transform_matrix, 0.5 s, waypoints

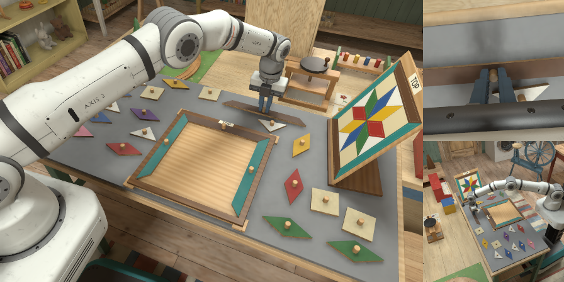R 692 -379 39, 0 0 -100, -10 -100 0, 12. Camera -98 -437 680, 66 21 -72, 30 -95 1
matrix: 0.995 -0.096 -0.002 0.692 -0.096 -0.995 -0.002 -0.379 -0.002 0.003 -1.000 0.039; gripper: 0.012

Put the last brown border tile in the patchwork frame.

matrix: 0.995 -0.095 -0.021 0.623 -0.095 -0.995 0.005 -0.356 -0.021 -0.002 -1.000 0.091; gripper: 0.006
